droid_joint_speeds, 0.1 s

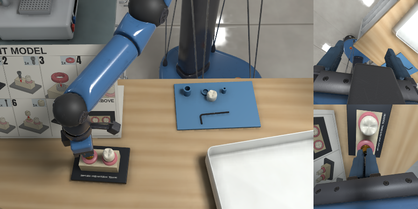R joints 66 40 50 0 -91 46, 312 -746 104, 0 0 -100, 93 -38 0, 8. L joints -21 48 66 0 -114 21, 637 0 267, 0 0 -100, 0 -100 0, 94. Torso joints 808. Base. Camera 758 -809 1039, -42 28 -86, 56 83 -1

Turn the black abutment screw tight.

[0.02, 0.00, 0.09, 0.05, -0.13, 0.02, 0.76, 0.01, -0.02, 0.05, 0.01, -0.02, -0.01, 0.00, 0.000, 0.000, 0.000, 0.00]
